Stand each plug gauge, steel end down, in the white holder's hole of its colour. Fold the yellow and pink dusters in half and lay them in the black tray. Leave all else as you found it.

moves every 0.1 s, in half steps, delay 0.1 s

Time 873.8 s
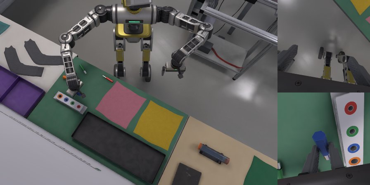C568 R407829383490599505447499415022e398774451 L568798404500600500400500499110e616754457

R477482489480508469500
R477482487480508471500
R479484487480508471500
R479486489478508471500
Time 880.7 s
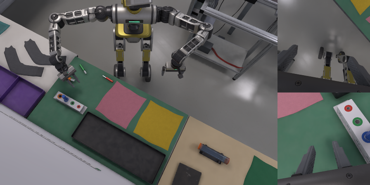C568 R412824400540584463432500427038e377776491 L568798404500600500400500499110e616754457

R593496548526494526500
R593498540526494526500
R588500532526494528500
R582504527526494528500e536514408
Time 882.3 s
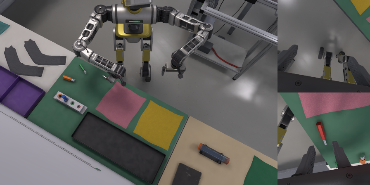C568 R464827412462589526444500417038e422771435 L568798404500600500400500499110e616754457

R510502499504498506500e522496493
Re506502498
R500500500
hold
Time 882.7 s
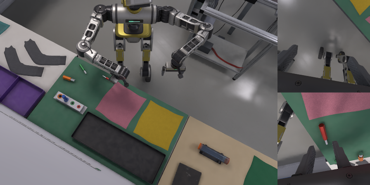C568 R466827412458586528445500416038e428770433 L567798404500600500400500499110e616753457

R498502500
R490518505e494492502
R483534509e488490505
R479542511e486494505
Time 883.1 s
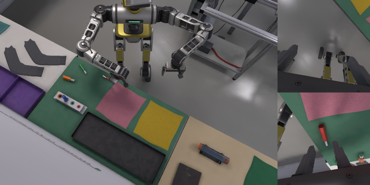C568 R464831413458586528445500416038e427769434 L568799404500600500400500499110e616754457

R477544512500502498500e486494505
R479540511
R483532509
R487528509
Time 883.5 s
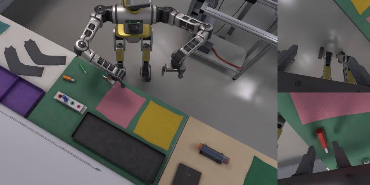C568 R460838415459587528445500417038e424768434 L568798404500600500400500499110e616754457

R489526509
R492516506
hold
hold
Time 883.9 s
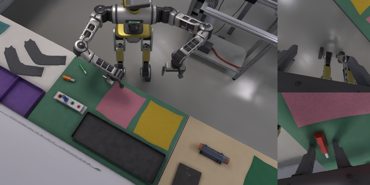C568 R458843417459587528445500417038e422771435 L568798404500600500400500499110e616754457

hold
R500500498498500500462
hold
R500500500500500500500
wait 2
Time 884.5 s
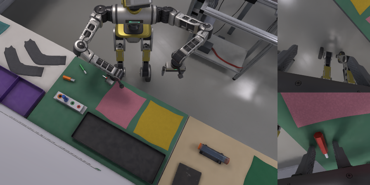C568 R458843417459587527445500417037e422771435 L568798404500600500400500499110e616754457

hold
hold
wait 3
R500476498498504498500
R498454494496508494500
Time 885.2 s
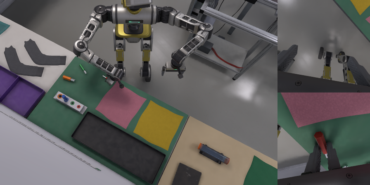C568 R458843417459587527445500417015e422771435 L568798404500600500400500499110e616754457

R493456488491516489500
R489470483489524485500
R484480475487528483500
R482486471485528483500
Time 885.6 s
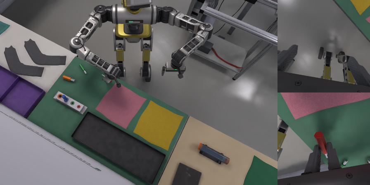C568 R457835414468591526435500424015e416767438 L568798404500600500400500499110e616754457

R480488469483528485500
R480488469481528485500
R480488469481530485500
R480490467481530487500
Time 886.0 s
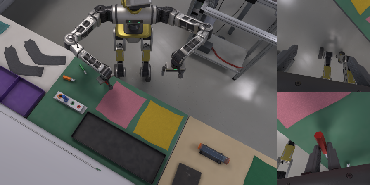C568 R452831407487597518419500441015e405766445 L568798404500600500400500499110e616754457

R478488465479528489500
R478488467477528489500
R478488467477528489500
R478488465477528491500
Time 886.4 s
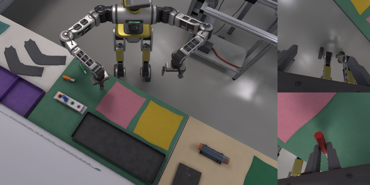C568 R448829401497600506409500458015e401766449 L568798404500600500400500499110e616754457

R478488465478528493500
R476488465478528493500
R474490466476530496500
R474490466476530498500
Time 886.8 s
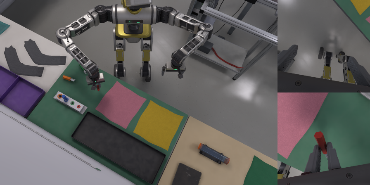C568 R442826392503599487402500481015e395766455 L568798404500600500400500499110e616754457

R474490466476528498500
R474488466476528500500e489492515
R474490468476528502500
R472490468476528502500
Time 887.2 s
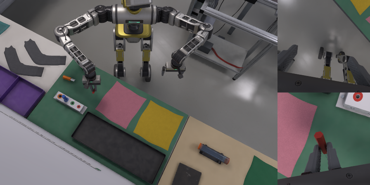C568 R437824385499595469400500503015e392765458 L568798404500600500400500499110e616754457

R470492468476528502500
R470492468476530504500
R472492468478530505500
R472490468478528507500
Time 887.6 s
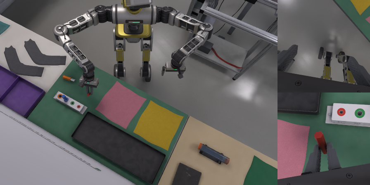C568 R431822378490589456402500522015e392766459 L568798404500600500400500499110e616754457

R470492468479528509500
R468492468477528510500
R468492470479530511500
R468492470479530511500
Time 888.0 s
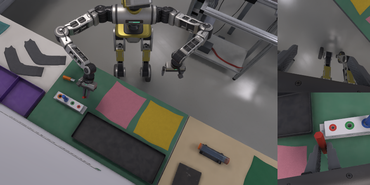C568 R423820371472578445411500545015e394767456 L568798404500600500400500499110e616754457

R468492470479528513500
R468492472481528513500
R470492474483530515500
R472494476483528517500
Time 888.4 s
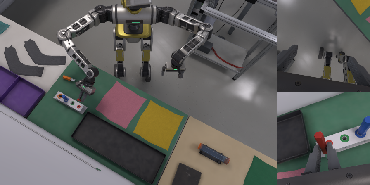C568 R417819364453566442423500563015e399768450 L568798404500600500400500499110e616754457

R475502482483526517500
R479512487485526515500
R488518493489520513500e532510474
R494520498493514508500
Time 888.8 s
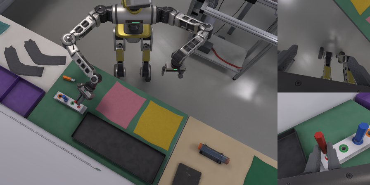C568 R412819361436555446435500576015e404771445 L568798404500600500400500499110e616754457

R498512500496508504500
hold
hold
hold
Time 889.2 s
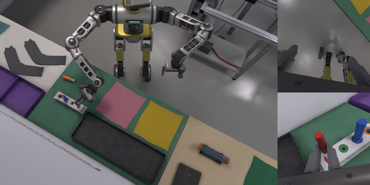C568 R411822360430550449441500580015e408772443 L568798404500600500400500499110e616754457

R500502502
R500506504
R498510504
R498512502500500498500
R500510500
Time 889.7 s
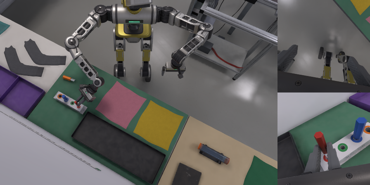C568 R411823361430550449441500580015e408772443 L568798404500600500400500499110e616754457

R500510500
R502510500
R500512500
R500514502
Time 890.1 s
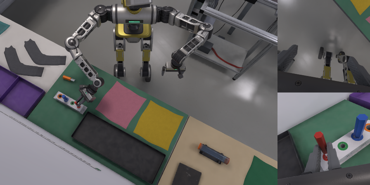C568 R411826361431550448441501580015e408774443 L568798404500600500400500499110e616754457

R500512502
R500510502
R500512500
R500512500
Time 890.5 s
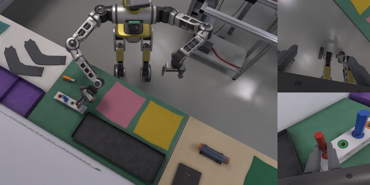C568 R411828361431550448440501580015e408775443 L568798404500600500400500499110e616754457

R500510502
R500510502
R500512502
R500510500
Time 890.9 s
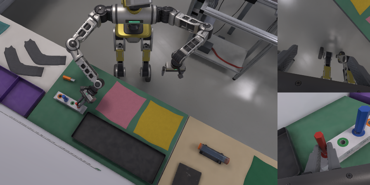C568 R411830361431550448440501580015e408776443 L568798404500600500400500499110e616754457

hold
hold
R500502498500500500500
hold
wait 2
